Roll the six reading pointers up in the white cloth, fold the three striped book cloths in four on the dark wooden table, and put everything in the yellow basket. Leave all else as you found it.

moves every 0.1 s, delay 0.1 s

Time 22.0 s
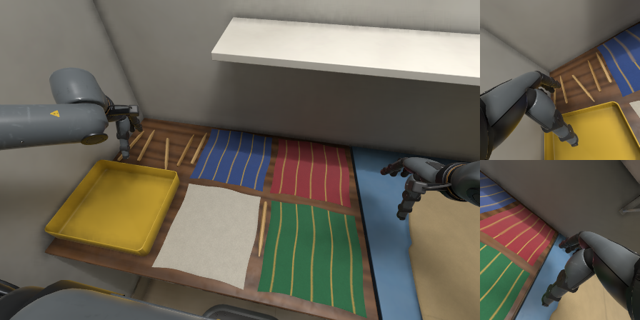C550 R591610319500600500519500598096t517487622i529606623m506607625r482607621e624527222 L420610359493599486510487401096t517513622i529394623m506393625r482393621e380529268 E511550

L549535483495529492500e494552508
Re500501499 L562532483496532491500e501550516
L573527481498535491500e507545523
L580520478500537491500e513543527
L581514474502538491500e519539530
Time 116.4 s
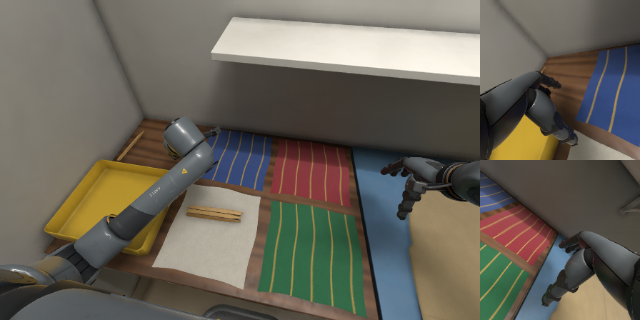C550 R591610319500600500519500598096t517487622i529606623m506607625r482607621e624527222 L453635364500600499563499423071t517513622i529394624m506456575r487460567e417613275 E511550

L479499518500489500500
L478499518500488501500
L477499517501488501500
L476500517501489500500
L476501516500490500500e498493511
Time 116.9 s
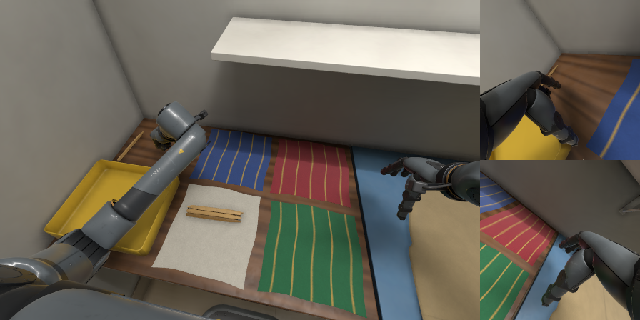C550 R591610319500600500519500598096t517487622i529606623m506607625r482607621e624527222 L441634374500600500579500438071t517513622i529394624m506456575r487460567e420611281 E511550

L474501516500491500500
L472502516500491500500
L472503515500490500500
L472503515500490501500
L470504514501490501500
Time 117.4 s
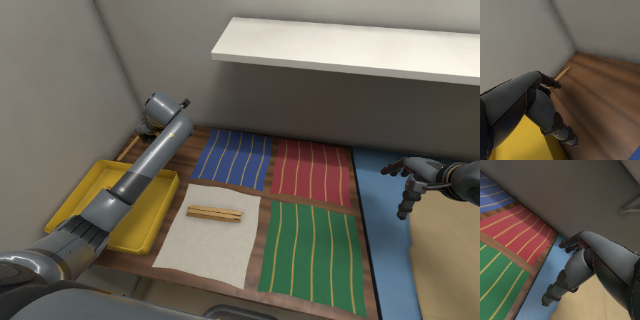C550 R591610319500600500519500598096t517487622i529606623m506607625r482607621e624527222 L427636383500600499589499454071t517513622i529394624m506456575r487460567e419607287 E511550

L470505514501490500500
L470505513500490500500
L471506511500491500500
L474507509500492500500
L477507508501493500500
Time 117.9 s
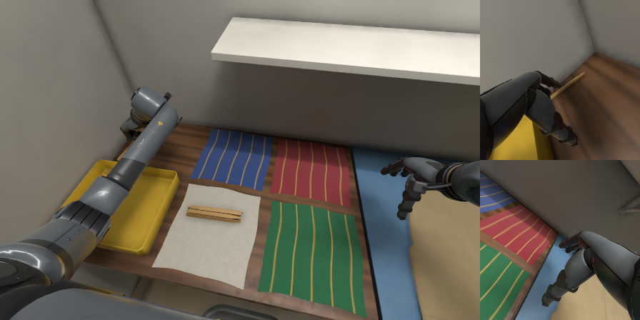C550 R591610319500600500519500598096t517487622i529606623m506607625r482607621e624527222 L410639389500600499596500470071t517513622i529394624m506456575r487460567e420603293 E511550

L480510506501495501500
L483512504500497501500e496495503
L487513503500498500500
L489512503
L492510502
